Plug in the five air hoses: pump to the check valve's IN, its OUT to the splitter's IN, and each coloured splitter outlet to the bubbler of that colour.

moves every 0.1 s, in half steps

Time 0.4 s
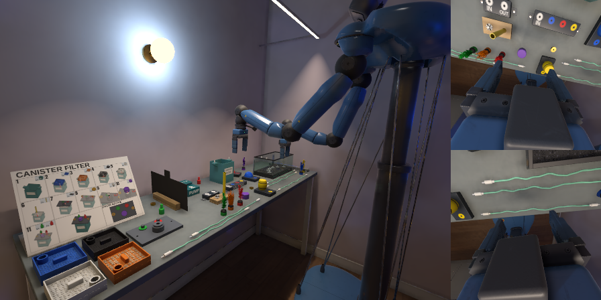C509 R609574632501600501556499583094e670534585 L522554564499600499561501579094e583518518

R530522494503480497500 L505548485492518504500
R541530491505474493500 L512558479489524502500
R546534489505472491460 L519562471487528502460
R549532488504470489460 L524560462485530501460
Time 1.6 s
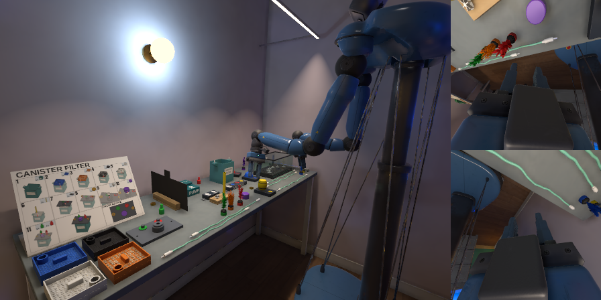C509 R641589624529594515492486599039e689537571 L542584536490593464596519522036e605533503

R553506487502474475500 L546522442478526496500
R553506487502474475500 L544520441479526495500
R554506485502476475500 L543518443479526495500
R553504487502478475500 L540518446478524496500
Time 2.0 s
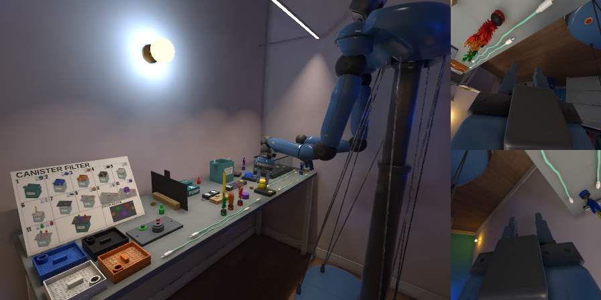C509 R653590621542587524471488595039e696537567 L552589524484587452598518500036e615536495

R555502488502478475500 L538518446476524496500
R551500488502480475500 L534516453478522496500
R542500489503484480500 L526516463482520498500
R532502492501488485500 L518512473486516497500
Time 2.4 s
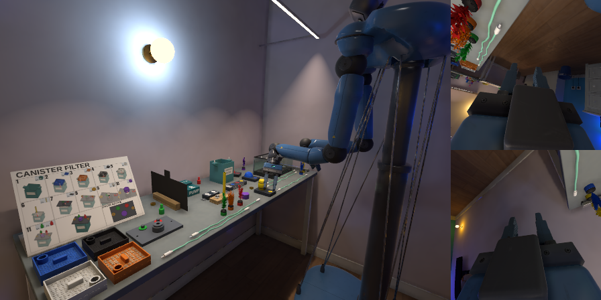C509 R663590619552579532456493589039e702536564 L559592514478579443597514481036e623537488

R525502496500490487500 L514510479491510497500
R516500497501494492500 L507506486494506498500
R510500497501496496500 L503504491496504499500
R505500498501498498500 L501502496
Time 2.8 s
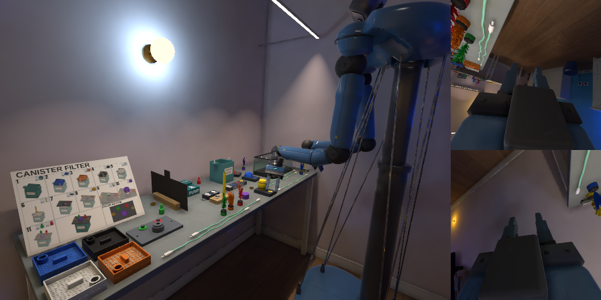C509 R667590618555576535451495587039e705536563 L560594511476577441596512476036e625537485

hold
hold
hold
B500502500
B501506500
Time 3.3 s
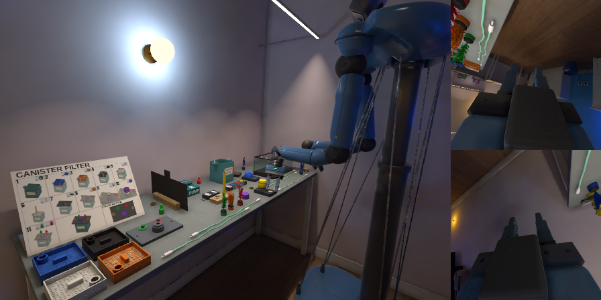C509 R667591618555576535452495587039e705536562 L560593511476577440596512476036e625537485

L500500500 B503512499
B504518499
B505525498
B506530498
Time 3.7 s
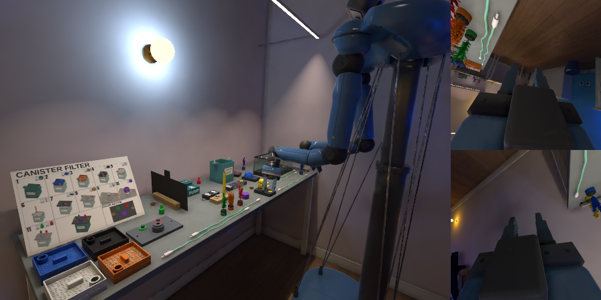C509 R660591612555576535452495588039e700536557 L553593506476577441596512476036e619537480

B507535498
B508540498
B509545497
B510549497
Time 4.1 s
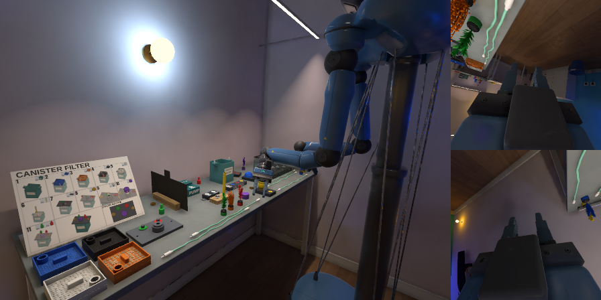C509 R647591599555576534453495588039e687536545 L540593494475577441596512475036e605537468

B511553497
B511557497
R498498499 B512560496
B513562496
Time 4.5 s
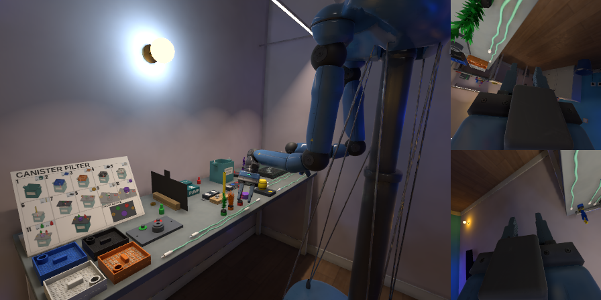C509 R629590582556576534454495588039e669536527 L520594477475577441596512474036e586537452

B513565496
B513566496
B514567496
B514568496
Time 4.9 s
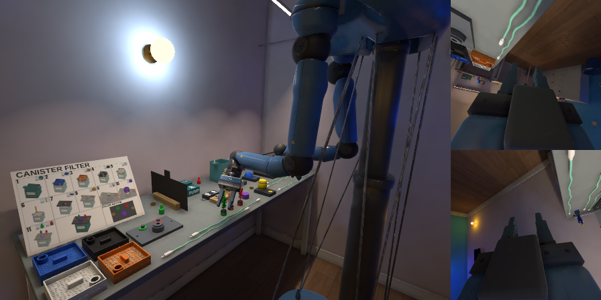C509 R607590562556576533455495589039e647536507 L497594459474577441596512473036e563537433

B514568496
B513567496
B513566496
B513564496
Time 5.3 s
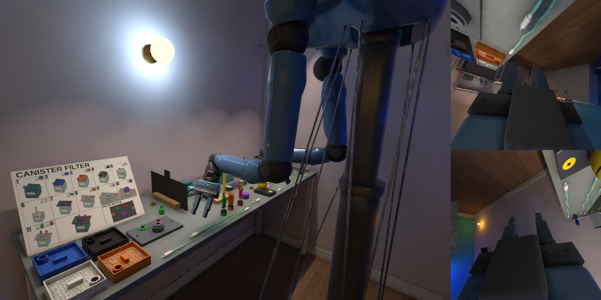C509 R585590542557576532456495590039e624536487 L474594440473577442595512472036e540537413

B513562496
B512560497
B511557497
B511553497
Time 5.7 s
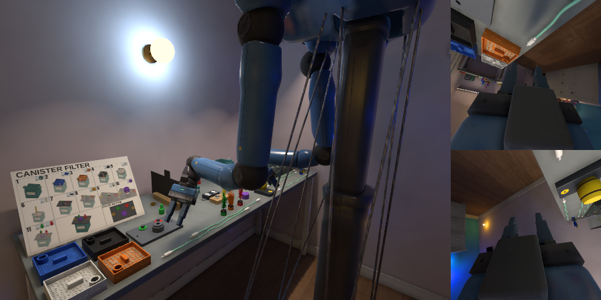C509 R566590525557576532457495590039e604536469 L453594424473577442595512471036e519537396

B510549497
B509544497
B508539497
B507535498
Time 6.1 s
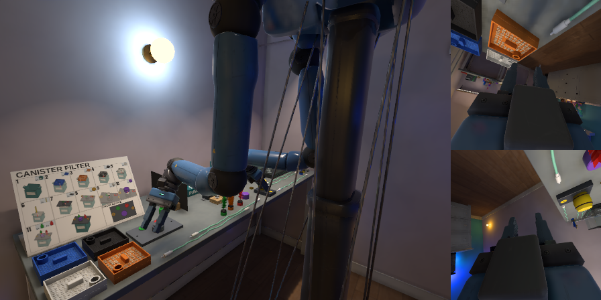C509 R552590513557576531458495590039e588536456 L438594413472577442595512470036e502537384

B506530499
B505524499
B503517499
B502512499
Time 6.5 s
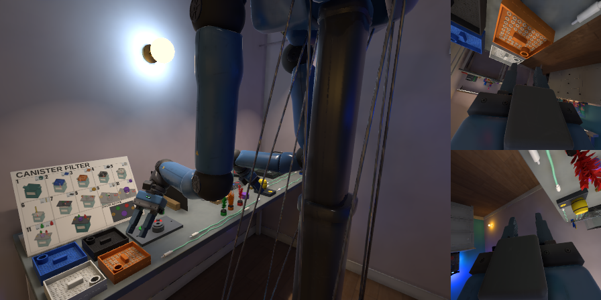C509 R544590506557576531458495590039e580536449 L430594407472577443595512470036e494537377

hold
hold
hold
hold
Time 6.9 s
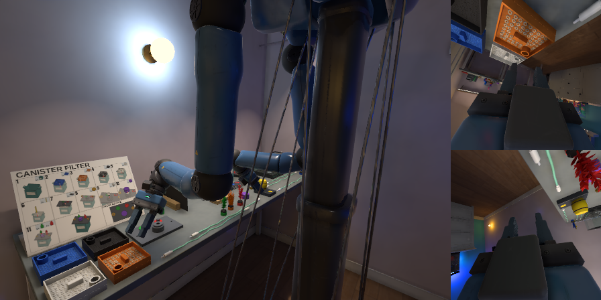C509 R544590507557576531458495591039e579536448 L431594407472577442595512470036e493537376

hold
hold
hold
hold
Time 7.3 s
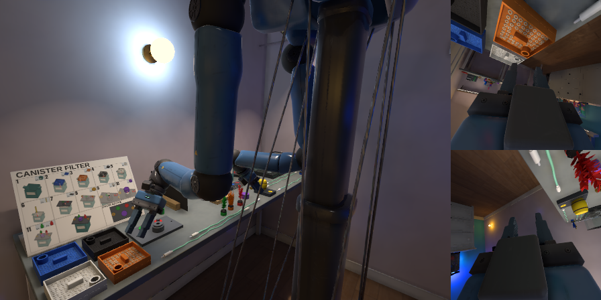C509 R544590506557576531458495591039e579536448 L430594407472577442595512470036e493537376

hold
hold
R497502497500496500500 L507502505498504499500
R491504490498492499500 L514508507496508501500
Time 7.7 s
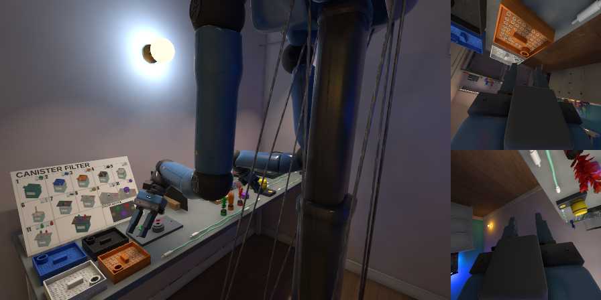C509 R543591506557576532456495590039e579536448 L431594408471576442594511468036e493537376

R483508483497488501500 L526518511491512501500
R475514474495482502500 L534526516489516500500
R469516468493478502500 L545532522487520500500
R465516462493478502500 L553534525485522499500
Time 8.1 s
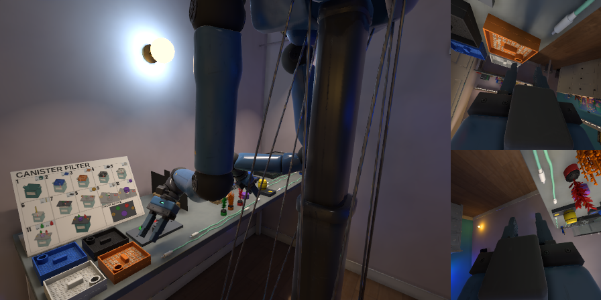C509 R537594500551578537444498583039e581535450 L440600412463571440589508454036e493537376

R465514460495480502500 L553530525484524498500
R467510463495482502500 L550526522484524498500
R471510468496484501500 L543524517485520499500
R476514477496488501500 L531522513489516500500
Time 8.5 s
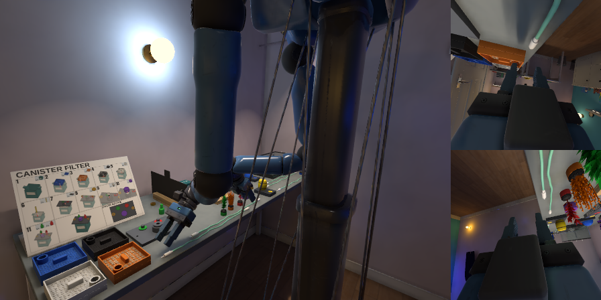C509 R531596492545579541433500574039e581536453 L450606416452563439580502440036e493537380

R484518486497494501500 L520520509494512500500
R492518493499496502500 L513520505496506499500
R497512497 L506516502498502499500
R499508497 L501508503
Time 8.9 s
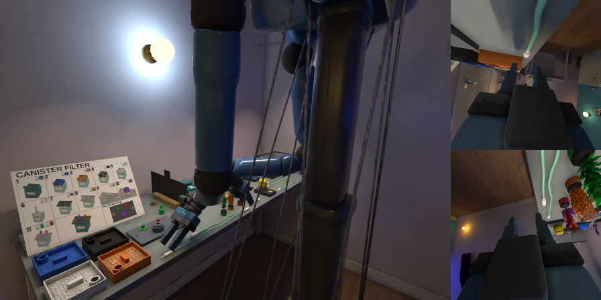C509 R529600491544580542431500573039e580536454 L452610417449561439577500436036e493537383

hold
R500500500 L500502500
hold
hold
hold
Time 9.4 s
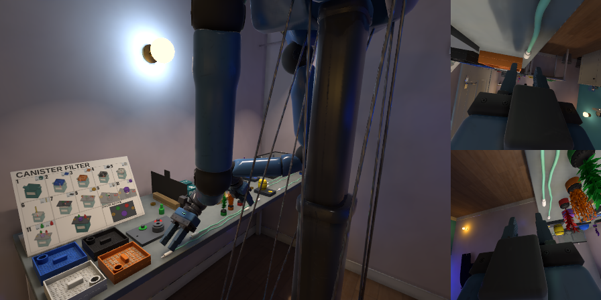C509 R529600491544580542431500573039e580536454 L452610417450562439577500436036e493537383

L501506503
L501516504
L500522506
L500524506500502500500
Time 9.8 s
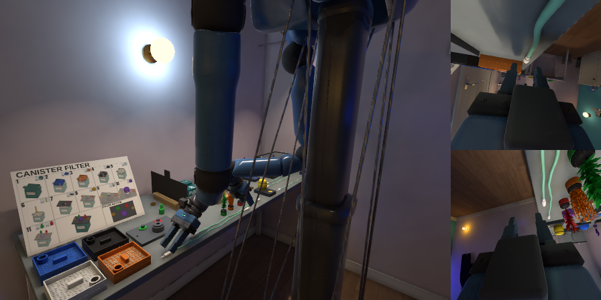C509 R529600491544580542431500573039e580536454 L452613418450561439577500436036e492537386

L501522504
L502520501
L500514500
L500510500
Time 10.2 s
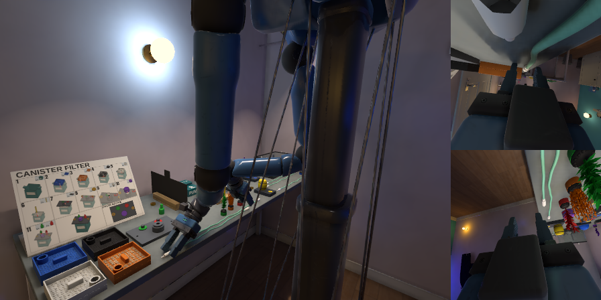C509 R529600491544580542431500573039e580536454 L452617419449561439576500436036e492536389

L500508500501500498464
hold
hold
hold
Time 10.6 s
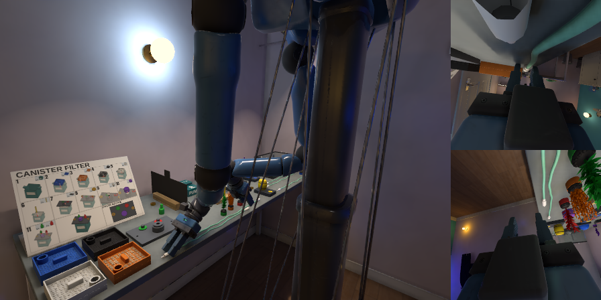C509 R529600491543580542431500573039e580536454 L452617419449561439576500436016e492536390

hold
hold
hold
hold
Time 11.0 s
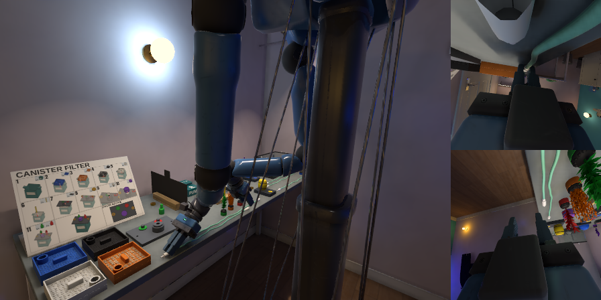C509 R529600491543580542431500573039e580536454 L452617419449561439576500435011e492536390

hold
hold
R496498499 L498498495
R492496497500498500500 L493484491501500498500
R482492491502494501500 L483466483499500502500
